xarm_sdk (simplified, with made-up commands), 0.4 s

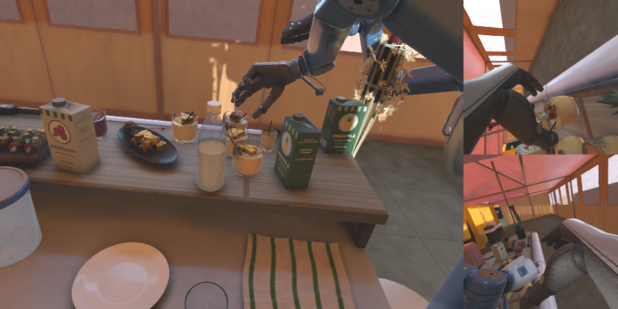R 677 45 1392, 15 82 -56, 95 3 30, 136, tips 21 -15 175, 30 148 177, 6 149 178, -18 150 173, -40 147 146. L 770 243 1191, 32 66 -68, -89 45 1, 106, tips 21 -3 177, 34 -130 178, 9 -130 178, -14 -57 94, -30 -55 85. Camera 310 1080 1558, 44 -74 -51, -83 -55 8
right.set_servo_cartesian([676.8, 45.4, 1392.0, 151.5, -50.8, 114.5])
right.set_gripper_position(850)
right.move_thumb(21.2, -15.5, 175.3)
right.move_index(29.9, 148.4, 177.0)
right.move_middle(5.6, 149.1, 178.0)
right.move_ring(-17.8, 149.7, 172.7)
right.move_little(-39.9, 147.0, 145.9)
left.set_servo_cartesian([770.4, 242.9, 1191.2, 179.6, 47.1, -116.9])
left.set_gripper_position(661)
left.move_thumb(21.2, -2.8, 176.7)
left.move_index(33.6, -130.1, 177.9)
left.move_middle(8.8, -130.0, 177.8)
left.move_ring(-14.1, -56.9, 94.1)
left.move_little(-30.4, -55.3, 84.6)

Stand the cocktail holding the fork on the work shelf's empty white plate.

right.set_servo_cartesian([677.1, 45.5, 1391.8, 151.5, -50.8, 114.6])
left.set_servo_cartesian([774.3, 249.2, 1179.4, 179.6, 47.0, -116.9])
left.move_thumb(21.4, -2.9, 177.4)
left.move_index(33.6, -130.1, 177.8)
left.move_middle(8.8, -130.5, 177.8)
left.move_ring(-14.9, -57.1, 93.9)
left.move_little(-30.0, -55.3, 85.2)
